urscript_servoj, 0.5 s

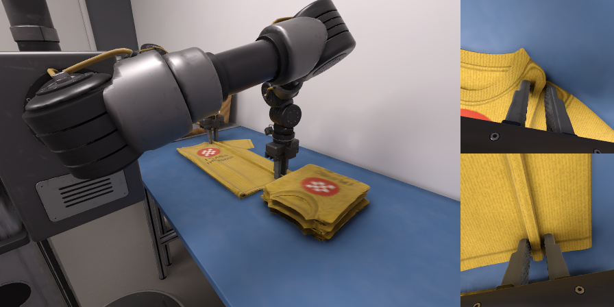R joints 107 13 -127 88 -57 18 -103, 576 -161 14, 0 0 -100, 100 -5 0, 20. L joints 105 25 -125 80 -64 17 52, 606 272 14, 1 -1 -100, 100 -6 1, 21. Torso joints 625. Base. Camera 32 -565 382, 58 71 -40, 77 -64 -2
servoj([1.8740, 0.2351, -2.2203, 1.5279, -1.0001, 0.3165, -1.7990]) # right
rq_move(209) # right
servoj([1.8263, 0.4389, -2.1743, 1.4019, -1.1101, 0.3046, 0.9057]) # left
rq_move(207) # left
set_torso([0.625])
set_base([0.000, 0.000, 0.0000])

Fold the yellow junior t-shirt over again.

servoj([1.8697, 0.2338, -2.2207, 1.5312, -1.0014, 0.3162, -1.7959]) # right
rq_move(218) # right
servoj([1.8225, 0.4396, -2.1752, 1.4111, -1.1128, 0.2977, 0.9121]) # left
rq_move(217) # left
set_base([0.000, 0.000, 0.0001])
